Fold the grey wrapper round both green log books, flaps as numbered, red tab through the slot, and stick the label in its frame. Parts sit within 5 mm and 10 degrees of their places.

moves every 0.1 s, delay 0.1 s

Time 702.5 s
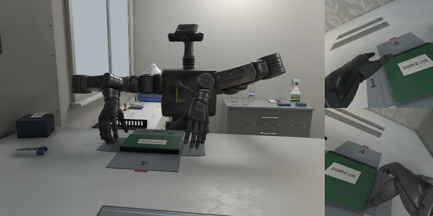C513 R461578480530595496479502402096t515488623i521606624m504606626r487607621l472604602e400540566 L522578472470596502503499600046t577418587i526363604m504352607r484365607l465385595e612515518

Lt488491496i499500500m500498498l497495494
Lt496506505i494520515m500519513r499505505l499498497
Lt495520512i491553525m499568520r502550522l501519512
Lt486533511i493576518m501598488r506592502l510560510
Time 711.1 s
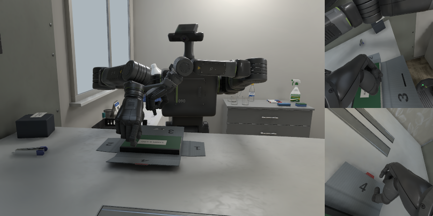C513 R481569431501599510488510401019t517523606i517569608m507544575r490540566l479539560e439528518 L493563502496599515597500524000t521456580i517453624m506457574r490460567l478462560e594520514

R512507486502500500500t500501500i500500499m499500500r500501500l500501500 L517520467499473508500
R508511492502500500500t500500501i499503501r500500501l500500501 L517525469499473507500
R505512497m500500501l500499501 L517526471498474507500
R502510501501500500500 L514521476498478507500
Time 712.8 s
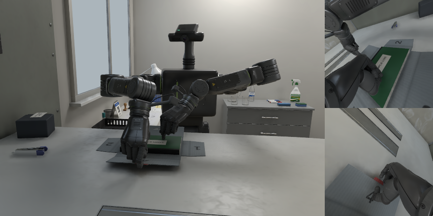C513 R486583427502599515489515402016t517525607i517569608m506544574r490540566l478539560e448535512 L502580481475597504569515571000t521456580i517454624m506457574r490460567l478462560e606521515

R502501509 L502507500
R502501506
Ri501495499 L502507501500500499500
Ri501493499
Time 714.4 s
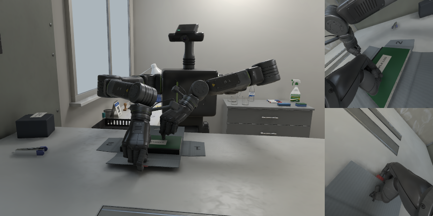C513 R486586428501599510489510401016t517528607i516574608m506544574r490540566l478539560e444536514 L502580481475597504569516570000t521456580i518455623m506457574r490460567l478462560e606521515

R500501499496500500500t500499499i501496499m500500499r500500499l501500499 Li498490503
R500502499495500500500t500502498i501494498m500500497r500500497l501500497
R500501499494500501500t501506498i501492498m500500497 Li498488503
R500502499493500501500t501506498m500500497r500500497l501500497 Li498489503
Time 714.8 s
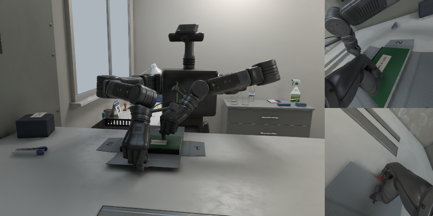C513 R486587427501600505489505401014t517528605i517570607m506544573r490540565l479539559e443537515 L502581481475597504569516570000t521456580i518455623m506457574r490460567l478462560e606521515

R500502499491500501500t501505499i501495499m500500497r500500497l501501497 Li498488503
R500504500489500501500m500500497r500500497
R500503500487500502500t500501501m500500497r500500497l500500498
R500503501485500502500t500499501i500499500m500500497r500501498l500501498
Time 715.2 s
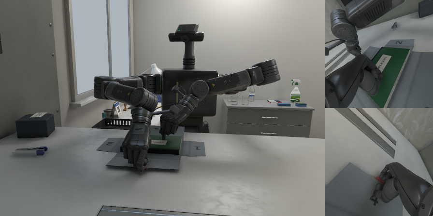C513 R486588426499600494489494401006t518534603i518566606m506544569r490540561l479540555e440538516 L502581481475597504569516570000t521456580i518455623m506457574r490460567l478462560e606521515

R500501502484500502500t500500502i500498500l500501499e487505507 Li498487504
R500502502485500502500t500501501m500501500r500502500l500501500
R500502501488500501500t500502500i500497499m500500501 Li498487504
R500504500t500503499i500497499r500501500 Li498485504
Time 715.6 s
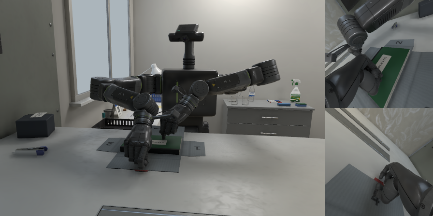C513 R486587426497597474489474404005t518535605i518564606m506544566r490541559l479541553e435540519 L502580481475597504569516570000t521456580i518454624m506457574r490460567l478462560e606522515

Rt501503499i501496499m500500499r500501499
Rt501504500r500501498l500500499 Li498489503
Rt501504499i500497499m500501498
R500500498500500500500t501505499i500497499m500501498r499500498l500501498 L500500498500500500500
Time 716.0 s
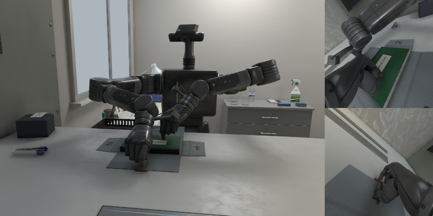C513 R486587426497595469489469406000t517537604i519560605m506544566r490542559l478541553e434541520 L502580481475597503569516570000t521456580i517453624m506457574r490460567l478462560e606522515

Ri501497499r499501498
R500499499t500503500i500497500m500500498 Li498489503
Rt500502500 Li498490502
Rt500503500i500497500 Li499492501
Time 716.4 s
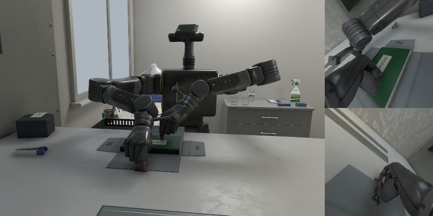C513 R486588426497595469489469405000t518542603i519556604m506545564r489543556l478542551e434541520 L502580480475597503569516570000t521456580i516446626m506457574r490460567l478462560e606521515

Rt500503499i500497499 Li499495501
Rt500503500i500497500r500500499l500500499 Li500499500
Rt500498502i500501502m500501499 Li499500500
R500500501t500499501i500501501m500500501r500499501l501500501 Li500502500
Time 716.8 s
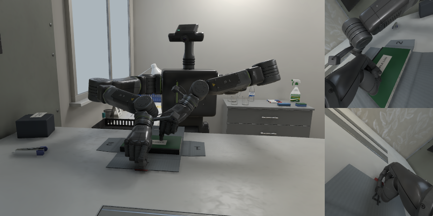C513 R486588426497595469489469406000t518543604i519555606m506545563r490543556l478542551e433541520 L502580480475597503569516570000t521456580i515441627m506457574r490460567l478462560e606521515

R499501501i500500501m500499503r500499503l501499502 Li501504499
R499503501500500501500t500502500i500497499m500499505r500499503l501499503 L501501502
Rt500505498i501495498m500500502 Li501506499
Rt500506497i501494497m500500499r500500499l500500499 Li501506499
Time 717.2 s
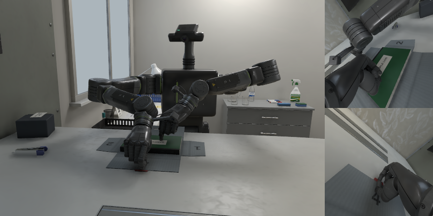C513 R485588426497595469489469406000t518543605i519556607m506544565r490542558l478541553e433541520 L502580480474597503569516570000t521456580i516442627m506457574r490460567l478462560e606521515

Rt500503499i501497499m500500497r500501497 Li501508498
Rt500500501i500499500m500500498r500501498l500501498 Li500506498
Rm500500501r500500501l500500501 Li501506498
R499502501502500500500t499497501i499502500m500500503 Li501504499
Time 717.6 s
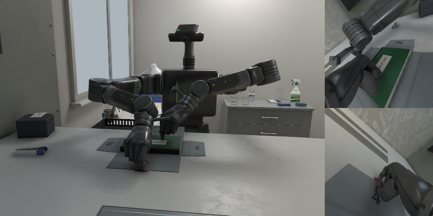C513 R485588426497595469489469406000t518544605i519555607m506544564r490543557l478541552e433541520 L502580481475597503569516570000t521456580i517450625m506457574r490460567l478462560e606521515

R499502501505500500500t499490503i499507500m500499506r500499504l501498503
R499502501509500499500t499485501i499512500m500500507l501499503
R500502501511500499500t499483501i499511500m500500506r500497504l501499505 Li500501500
R501502502510500499500t499485501m500500505r500498504 Li499500500
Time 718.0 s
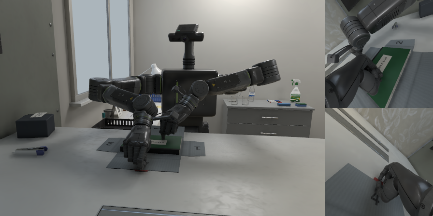C513 R485588426497597475489475404000t518539605i518562607m506543570r490541560l478540555e434540519 L502580481475597503569516570000t521456580i518454624m506457574r490460567l478462560e606521515

R501503502508500500500t499485503l500499504
R501502503507500500500t499488501r500500502l500500502 Li499499500
R501502503506500499500t500491501
R501501504504500499500t500494500r500501501
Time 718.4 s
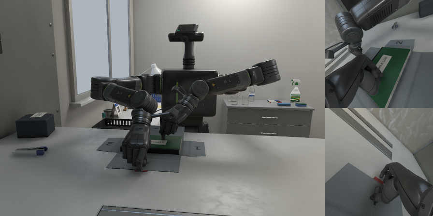C513 R485588426498599487489487402018t517524606i517569607m506543575r490539565l478539559e437538518 L502580481475597503569516570000t521456580i517454624m506457574r490460567l478462560e606521515

R501501506r500501501
R502500508496500501500t501498500
R502499509491500502500t501499501 Li499498501
R502499510490500502500t501500501e489501507
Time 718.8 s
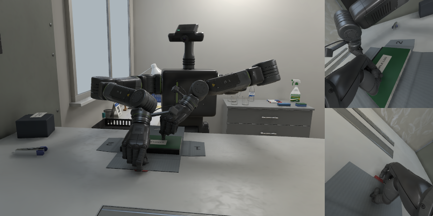C513 R485588428499599489489489401021t517521606i517569607m506543575r490540566l478539560e436538518 L502580481475597503569516570000t521456580i518455624m506457574r490460567l478462560e606521515

R502499510493500501500t501500500e491500506 Li499497501
R502500509499500500500t501500500e496498503 Li499497501
R502501507505500499500t500501500
R501502505510500499500
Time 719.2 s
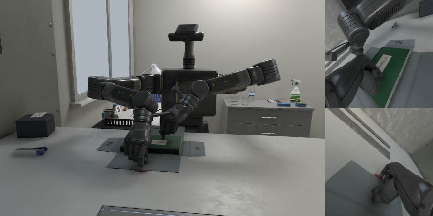C513 R485588431498598480489480403019t518522605i517569607m506543575r490540566l478539560e433538520 L502580481475597503569516570000t521456580i517453624m506457574r490460567l478462560e607521515

R501502504512500499500
R501501503509500499500t499500501
Li499497501
R501499502501500500500t499500501
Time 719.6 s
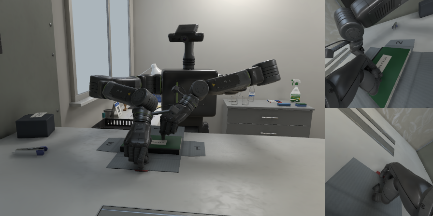C513 R485589432499600494489494401017t518524605i517569607m506543575r490540566l478539560e435537519 L502580481475597503569516570000t521456580i517453624m506457574r490460567l478462560e607521515

hold
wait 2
R501496500501500500500
R501491500502500500500
R501486500503500500500 Li499496501
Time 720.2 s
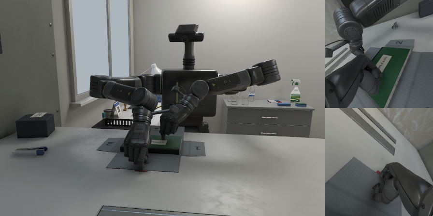C513 R486588433499600495489495401017t517525606i517569607m506543575r490540566l478539560e436537519 L502580481475597503569516570000t521456580i517453624m506457574r490460567l478462560e607521515

R501482500
R500473501498500500500
R498466504494500500500e493486506
R493462511e486484512
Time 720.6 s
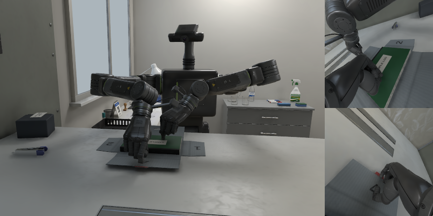C513 R486582432499600497489497401017t517525606i517569607m506543575r490540566l478539560e436534518 L502580481475597503569516570000t521456580i517453624m506457574r490460567l478462560e606521515

R487465518498500499500e482486515 Li499495501
R480468525502500498500e478488519
R476470528505500498500 Li499494502
R478474526505500498500 Li498494502
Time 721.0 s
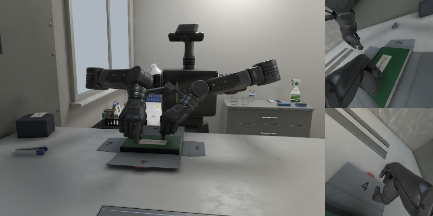C513 R481569438501600494489494401017t517525606i517569607m506543575r490540566l478539560e429529524 L502580481475597503569516570000t521456580i517453624m506457574r490460567l478462560e606521515

R484480521505499499500 Li499495502
R492489513503499499500
Li499497501
Li499495501
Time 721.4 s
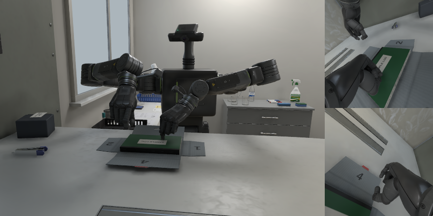C513 R474561446503600499489500401017t517525606i517569607m506543575r490540566l478539560e423526530 L502580481475597503569516570000t521456580i517450625m506457574r490460567l478462560e607521515

Li499496501
R501499501 Li499499500
R503501497501500500500
R506505491503500500500
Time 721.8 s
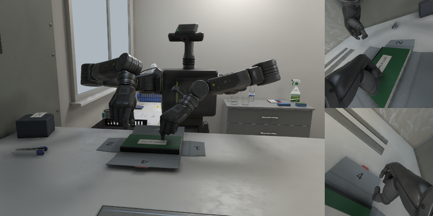C513 R474561446503600500489500401017t517525606i517569607m506543575r490540566l478539560e423526530 L502580481475597503569516570000t521456580i517450625m506457574r490460567l478462560e607521515

R513513480506501501500
R519520469509501501500
R523526462511501501500
R522528461512500500500
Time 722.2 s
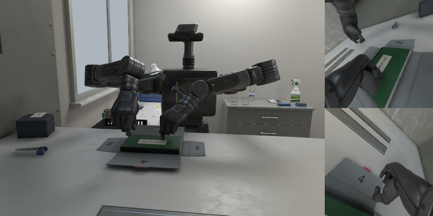C513 R477566439503600507489507401017t517525606i517569607m506543575r490540566l478539560e432527523 L502580481475597503569516570000t521456580i517451625m506457574r490460567l478462560e607521515

R518529469511500500500
R512528481509500500500
R506527492507501500500
R502526499506501499500 Li499498501
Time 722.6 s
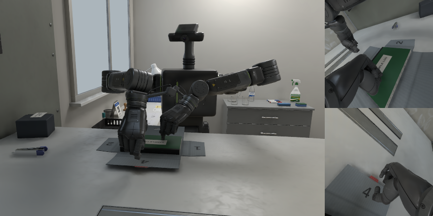C513 R484577427503597523489523403017t517525606i517569607m506543575r490540566l478539560e451532512 L502580480474597503569516570000t521456580i517451625m506457574r490460567l478462560e606521515

R500522502505500499500
R501516503e505505498 Li499499500
R501508504500500500500
R501499506497500501500
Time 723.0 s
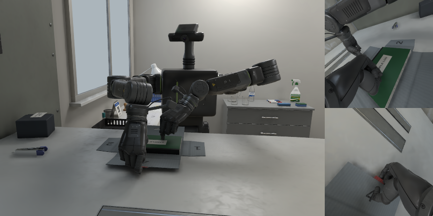C513 R485587427504595530489530405017t517525606i517569607m506543575r490540566l478539560e456536510 L502580481475597503569516570000t521456580i517450625m506457574r490460567l478462560e607521515

R501495507495500501500
R502492508492500501500 Li500501500
R502492507490500501500
R502492506491500501500 Li500501500
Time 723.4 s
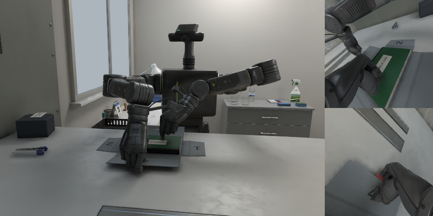C513 R485586429503597524488524404017t517525606i517569607m506543575r490540566l478539560e450535512 L502580481475597503569516570000t521456580i517450625m506457574r490460567l478462560e607521515

R502495504494500501500 Li500502499
hold
hold
hold
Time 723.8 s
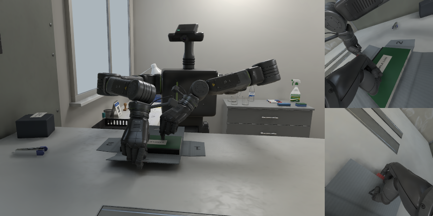C513 R485584430502599515488515402017t517525606i517569608m506543575r490540566l478539560e445534514 L502580480475597503569516570000t521456580i517451625m506457574r490460567l478462560e607521515

R501499501499500500500t501505500 Li500503499
R501500501498500500500
R501501500497500500500 Li500504499
R501501500t500502500 Li500503499
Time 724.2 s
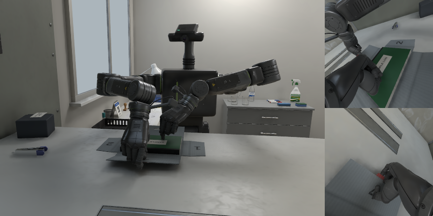C513 R485585430502599513488514402013t518529606i517569608m506543575r490540566l478539560e444534514 L502580480475597503569516570000t521456580i517452625m506457574r490460567l478462560e607521515

R501501499498500501500 Li500503499
R501501499497500501500 Li500501500
R501502499497500501500t500502500
R501501499497500500500 Li500499500
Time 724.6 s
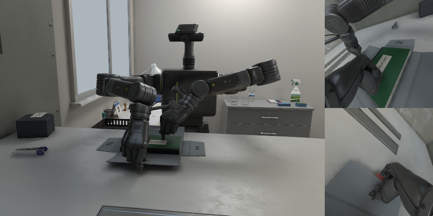C513 R485586429501599510488510401012t517529606i517570608m506543575r490540566l478539560e444535514 L502580481475597503569516570000t521456580i517454624m506457574r490460567l478462560e606521515

R500501499496500500500
R500501498494500501500t500502500
R500502499494500501500 Li499498501
R501502499493500501500 Li499497501
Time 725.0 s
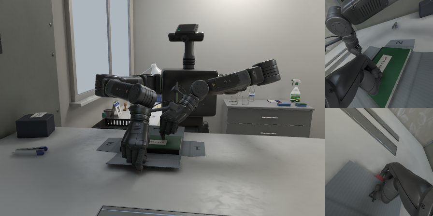C513 R485587428500600505488505401012t517531606i517570608m506543575r490540566l478539560e442535515 L502580481475597503569516570000t521456580i517453624m506457574r490460567l478462560e606521515

R501502500491500501500t500498500i500498499m500500499 Li499499500
R501503500488500502500t500501499i500495498m500500497r500500498l500500498 Li500499500
R500503501485500502500t501504498i501492498r500500497l501500497
R501502502483500502500t501506498i501493498m500500497r500500497
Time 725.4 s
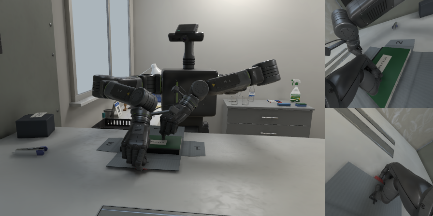C513 R485588427498600492488492401010t517531605i517567607m506544573r490540565l478539559e439536517 L502580481475597503569516570000t521456580i518454624m506457574r490460567l478462560e606521515

R501501503482500502500m500500497r500500497l501501497e487504508
R502501503484500502500t501505499i501497499m500500497r500500497 Li499497501
R501502502490500502500i501497500m500500497r500500497l500500498
R501503500496500501500t501504499i500497500m500500497r500500497l500500498 Li499497501
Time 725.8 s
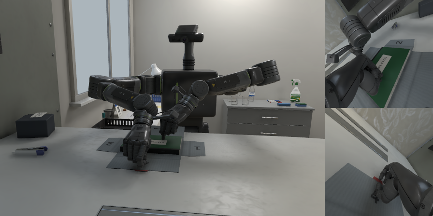C513 R485587427496595470488470405000t517537604i519560605m507544569r490540561l479540555e434538520 L502580481475597503569516570000t521456580i517453624m506457574r490460567l478462560e607522515

Rt501504499i500497500m500500497l500500498 Li499497501
Rt500504499i500497499m500500497r500501497l500501498
Rt500504500i500497500m500500497l500501498
Ri500497500m500501498 Li499496501
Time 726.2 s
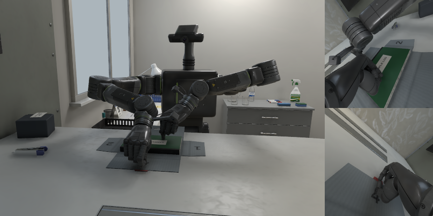C513 R485588427496595469489469406000t518541603i519557605m507544565r490541558l478541553e433538520 L502580481475597503569516570000t521456580i517453624m506457574r490460567l478462560e606522515

R501498501500500500500t500503500i500497500r500501499l500501499 L501499501
Rt501504499i501496499m500501499l500501499 Li499496501
Rr499502499 Li499495501
Rt501504499i501496499
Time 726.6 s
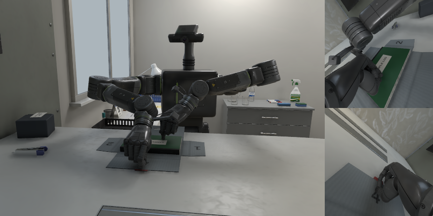C513 R485588427496595469489469406000t518543604i519555606m507545563r490542556l478542551e433538520 L502580481475597504569516570000t521456580i517453624m506457574r490460567l478462560e606522515

Li499494502
R501499501t500501500i500498500m500501498r500501498l500501499
R501501500t499500501i499500501m500501500r500501500l501500500 Li499495501
R500503499t500500501m500499503r500499502l501499502 Li499498500
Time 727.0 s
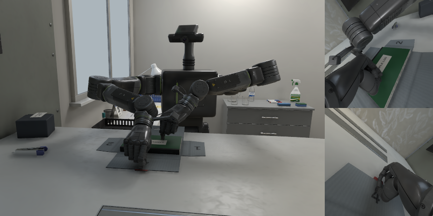C513 R485588427496595469489469406000t518543605i519555607m507546562r490543555l478543550e433538520 L502580481475597503569516570000t521456580i517449625m506457574r490460567l478462560e607522515

Rm500499504r500499504l501498503 Li499498501
Rt500501500i500498499m500499504r500499504l501498503 Li499500500
Rt500504498i501496498 Li500501500
Rt501507496i502493496m499500500r500500499l500500499 Li500502500
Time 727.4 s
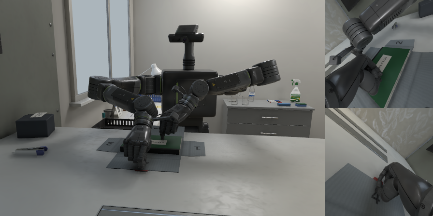C513 R485588426497595469489469406000t518542605i519555607m507544566r490542559l479540554e433539520 L502580481475597503569516570000t521456580i517448625m506457574r490460567l478462560e607522515

Rt501505498i501496498m500500498
R500502501502500500500t500501499i500499498l500500499
R500502501505500500500t500493502i499506500m500499504r500499503l501499502 Li500501499
R500502500509500500500t499485502i498513501m500500506r500499504l501499506
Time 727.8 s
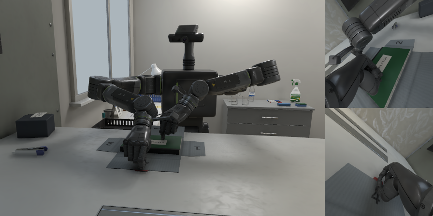C513 R485588426497596471489470405000t518544604i519555607m506544565r490542558l478540553e433539520 L502580481475597503569516570000t521456580i517451625m506457574r490460567l478462560e606522515

R500502500512500499500t499484501i498513501m500500506l500499505
R500502500515500498500t499484501m500500505r500500502
R500503500516500498500t499483503m500500504r500500502l500500502
R500501499517500498500t500486502r500500502 Li500498501
